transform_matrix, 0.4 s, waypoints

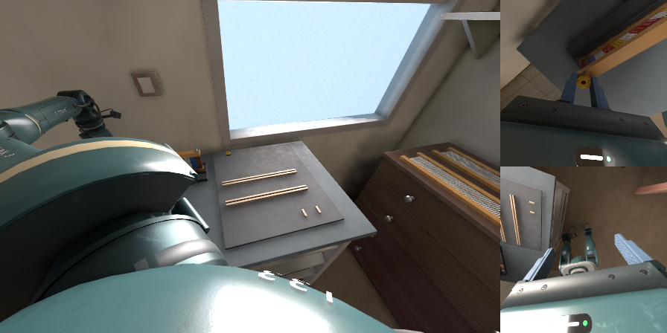R 390 -145 472, 0 0 -100, 0 -100 0, 110. L 45 780 151, -1 0 -100, 21 -98 0, 25. Base. Head 47 42. Camera 86 61 549, 51 54 -67, 73 -68 0
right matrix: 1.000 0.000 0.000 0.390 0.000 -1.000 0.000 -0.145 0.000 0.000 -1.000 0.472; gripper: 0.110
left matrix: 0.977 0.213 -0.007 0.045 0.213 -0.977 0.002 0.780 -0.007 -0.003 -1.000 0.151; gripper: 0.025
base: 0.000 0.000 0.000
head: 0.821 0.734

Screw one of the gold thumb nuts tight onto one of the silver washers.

right matrix: 1.000 0.000 0.000 0.390 0.000 -1.000 0.000 -0.145 0.000 0.000 -1.000 0.473
left matrix: 0.783 -0.622 -0.014 0.044 -0.622 -0.783 0.001 0.781 -0.011 0.008 -1.000 0.151; gripper: 0.019
